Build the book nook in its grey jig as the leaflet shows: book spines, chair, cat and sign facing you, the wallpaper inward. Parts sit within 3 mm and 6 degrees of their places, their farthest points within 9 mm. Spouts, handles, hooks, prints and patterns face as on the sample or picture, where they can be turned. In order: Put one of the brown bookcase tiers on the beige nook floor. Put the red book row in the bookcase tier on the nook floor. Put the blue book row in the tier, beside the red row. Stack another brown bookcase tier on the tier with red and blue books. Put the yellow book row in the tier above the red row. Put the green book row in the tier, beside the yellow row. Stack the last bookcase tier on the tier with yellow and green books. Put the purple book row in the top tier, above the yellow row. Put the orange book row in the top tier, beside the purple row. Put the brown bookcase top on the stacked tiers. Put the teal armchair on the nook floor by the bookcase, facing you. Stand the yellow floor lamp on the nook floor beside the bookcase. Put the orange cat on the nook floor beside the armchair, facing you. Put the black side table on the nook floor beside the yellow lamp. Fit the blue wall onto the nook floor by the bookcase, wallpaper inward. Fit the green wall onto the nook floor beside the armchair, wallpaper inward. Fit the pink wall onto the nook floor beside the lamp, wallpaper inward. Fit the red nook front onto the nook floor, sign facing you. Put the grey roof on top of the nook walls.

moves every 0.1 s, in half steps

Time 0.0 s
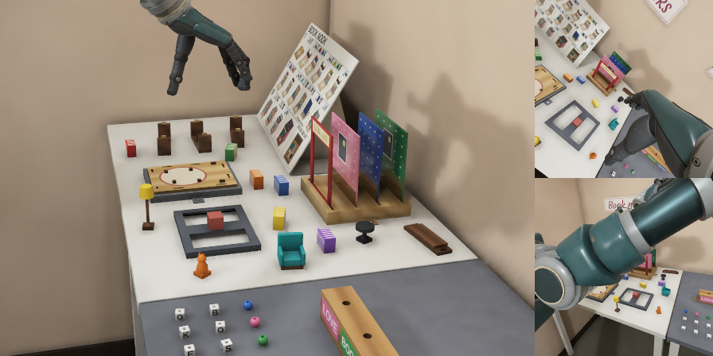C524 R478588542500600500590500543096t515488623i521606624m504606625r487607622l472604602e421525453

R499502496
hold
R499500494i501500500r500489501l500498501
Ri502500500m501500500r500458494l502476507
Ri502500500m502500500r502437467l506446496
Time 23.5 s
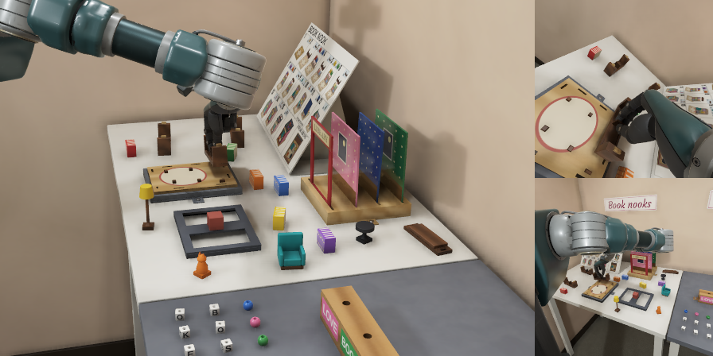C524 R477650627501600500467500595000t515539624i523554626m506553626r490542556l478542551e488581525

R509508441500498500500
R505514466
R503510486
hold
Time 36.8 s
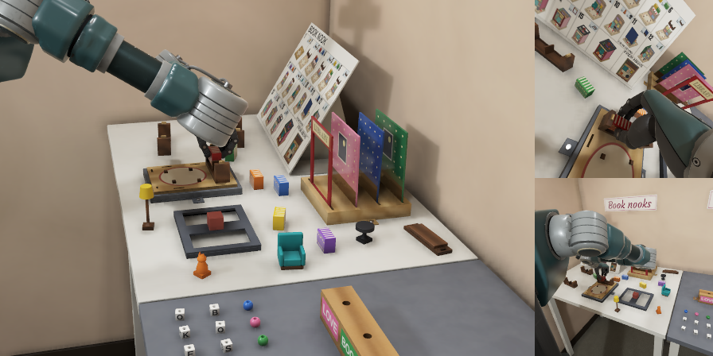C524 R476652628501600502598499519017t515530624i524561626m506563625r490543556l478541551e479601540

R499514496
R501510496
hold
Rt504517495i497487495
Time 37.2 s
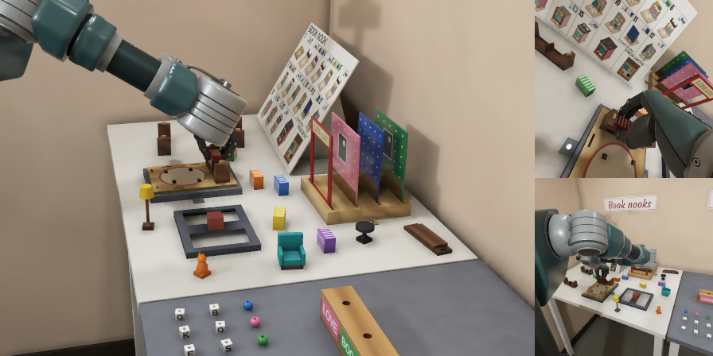C524 R476653628501600503598498519017t515531624i524561626m506563625r490543556l478541551e480601540

hold
hold
R499502496
R498498498
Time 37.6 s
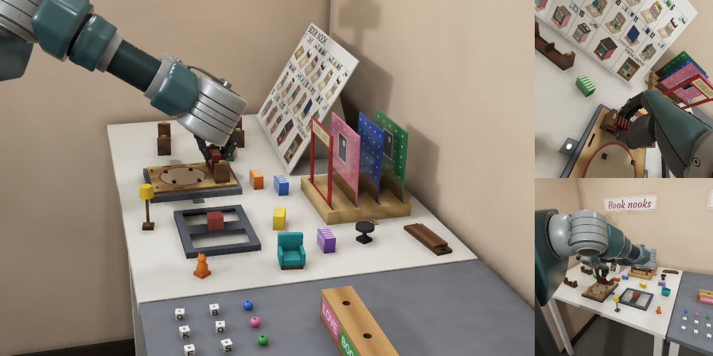C524 R476653628501600503598499519017t515530624i523561626m506563625r490543556l478541551e480601540

R498494498
R498492498
R498492498
hold
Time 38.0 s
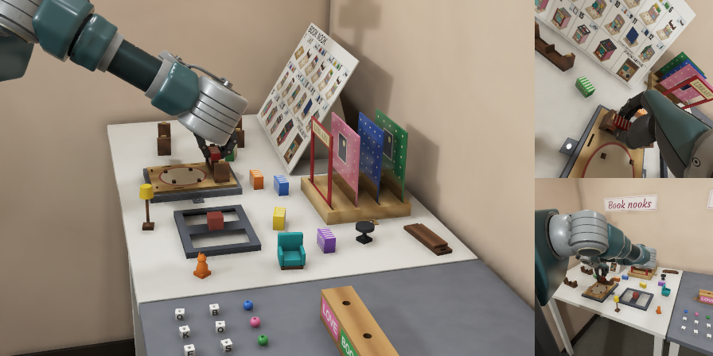C524 R476652628501600502598499519017t515530624i523561626m506563625r490543556l478541551e480601540

R500500498
hold
hold
R501504496502498500500
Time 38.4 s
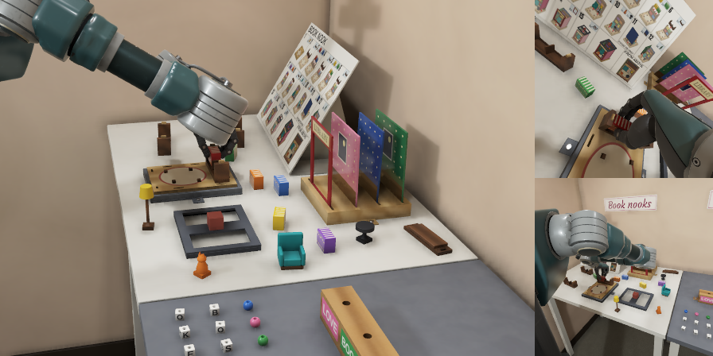C524 R476652628501600503598499519017t515530624i523561626m506563625r490543556l478541551e480601541

R503508497502496500500
R503512497
R501512496
R499510496
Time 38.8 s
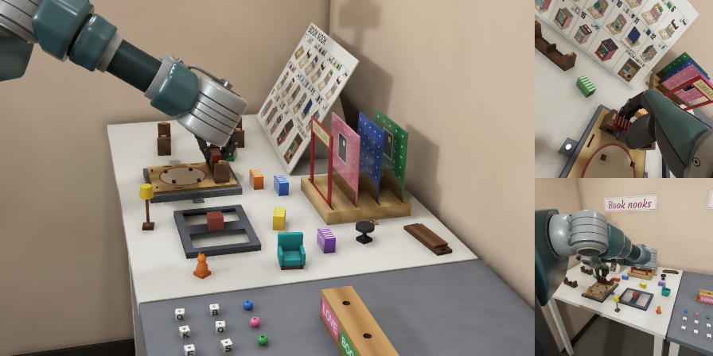C524 R476653628501600503598499521017t516530625i523561625m506562625r490543556l478541551e480601539

R499510496t502518495i499487496m500496498
hold
hold
hold
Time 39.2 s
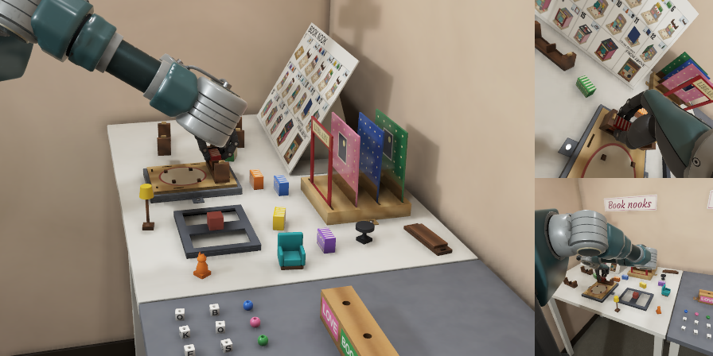C524 R476654628501600504598498521017t515529625i524560625m506561624r490543556l478541551e480601539

R498504498
R498498498500500500500
R498494498
R498492498
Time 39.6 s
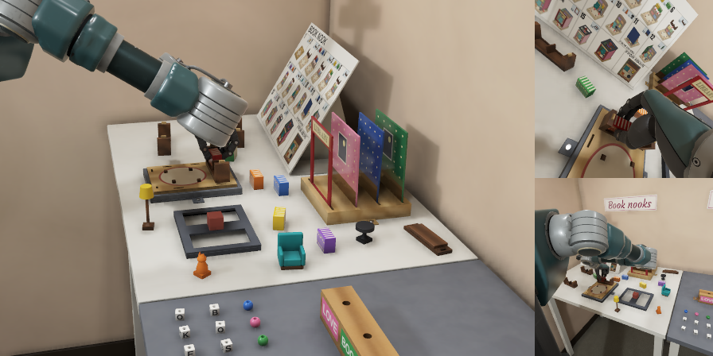C524 R476653628501600503598498521017t514529625i524560626m506562624r490543556l478541551e480601539

Rt504519494i498489496m499496499
R500496498
hold
hold
hold
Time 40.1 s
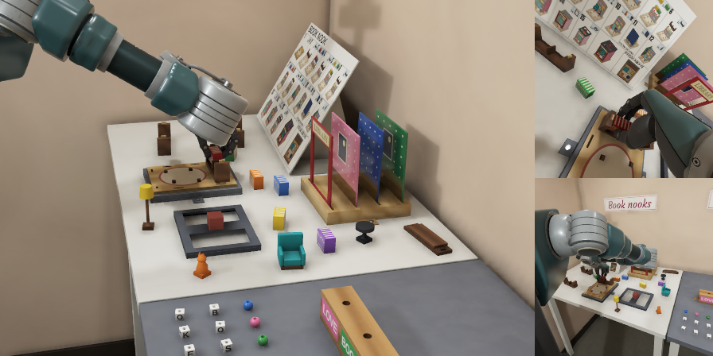C524 R476652628501600503598498521017t515529625i525560626m506563625r490543556l478541551e480601540

R501502496502504502500
R501504496501508504500
R501504496501508504500
R500504498500506502500
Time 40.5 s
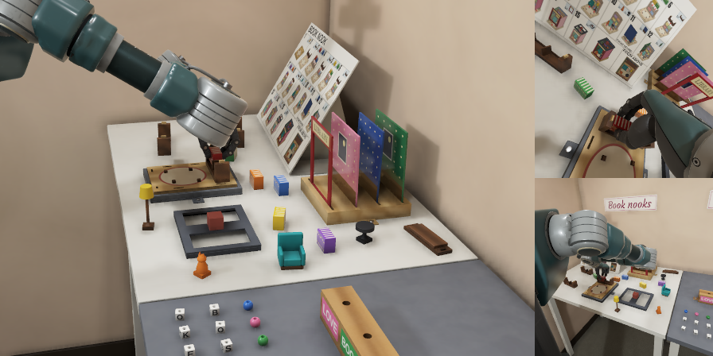C524 R477652628499600504599501516017t515530625i525560626m506563625r490543556l478541551e479601540

R501506496
R501508496t505518495i497488496
R499510496
R498508498
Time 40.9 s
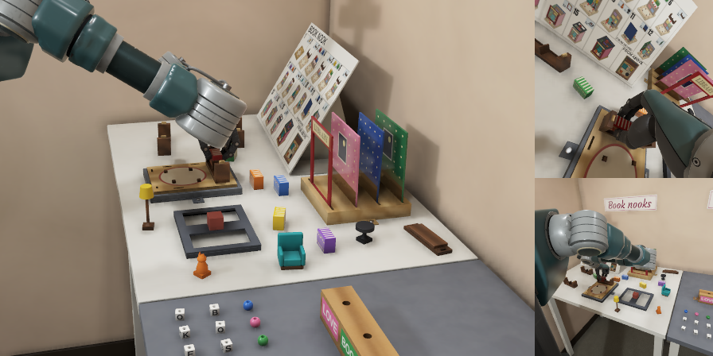C524 R477653628499600504599500515017t515529625i524560626m506563625r490543556l478541551e479602540

hold
R499508496500500502500
hold
hold
R498502498500500500500
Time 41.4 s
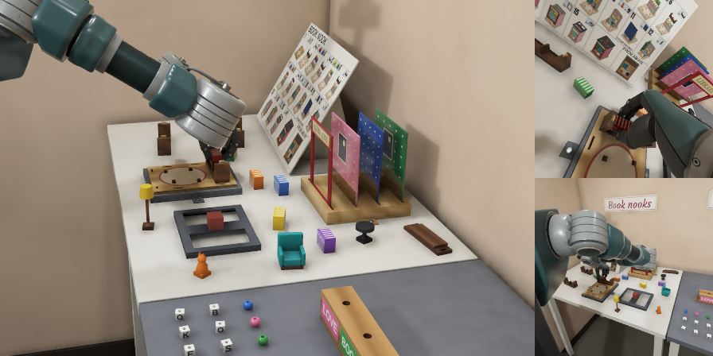C524 R477653628498600504599501515017t515529625i524560626m506563625r490543556l478541551e479602540

R498496498
R498494498
R500490498
hold
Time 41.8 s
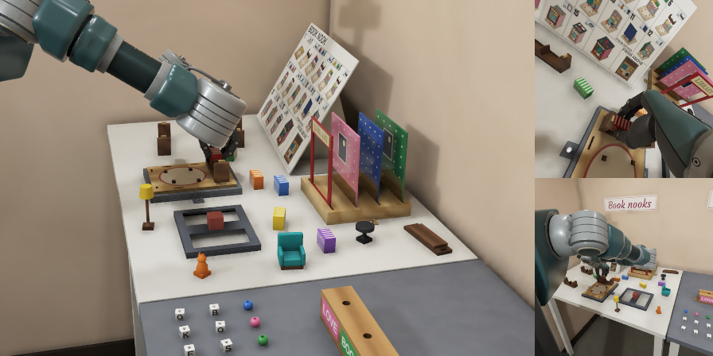C524 R477652628498600504599501515017t515530625i524561626m506563625r490543556l478541551e479602540

hold
hold
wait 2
R497504495502498500500
R497508495502496500500e501498513
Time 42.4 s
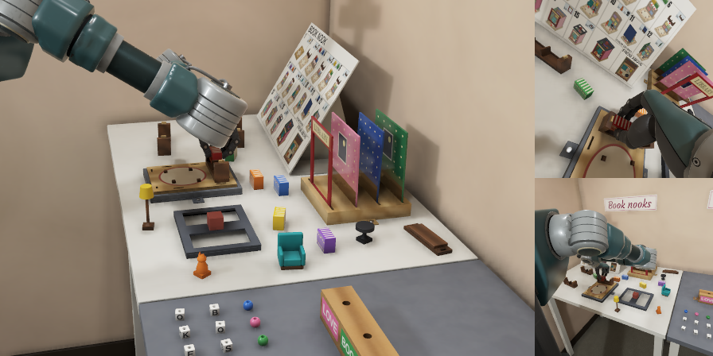C524 R476652628498600504599501517017t515530625i524561626m506563625r490543556l478541551e479601540

R497512495
R501510496
R499510496
R499510496
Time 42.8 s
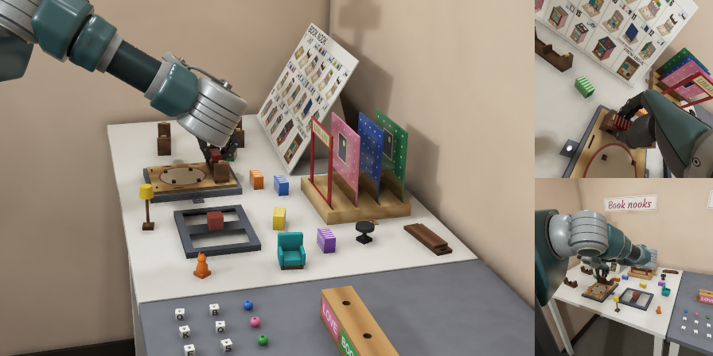C524 R476653628498600505598501517017t515530625i524561626m506563625r490543556l478541551e480601539

hold
hold
hold
R498504498500500500500
R498498498t503518494m500497499
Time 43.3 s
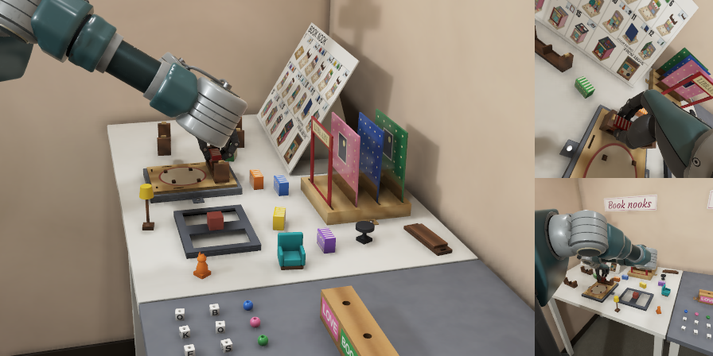C524 R476653628499600505598500517017t515529625i524561626m506562625r490543556l478541551e480601539

R498494498
R498492498
hold
hold
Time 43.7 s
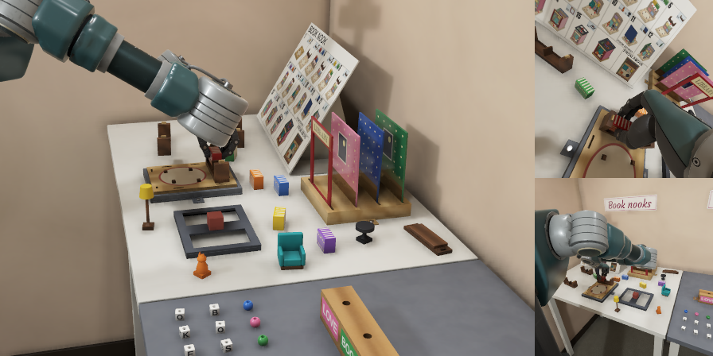C524 R476652628499600505598501517017t515530624i524561626m506563625r490543556l478541551e480601540

hold
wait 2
R499502496502500498500
R499506496503500497500
R499510496
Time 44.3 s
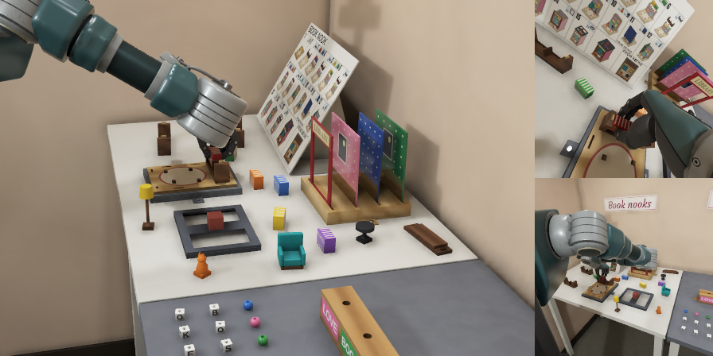C524 R476653628500600506598499517017t515530624i524561626m506563625r490543556l478541551e480601539

R499510496
R501508496
R501508496
hold
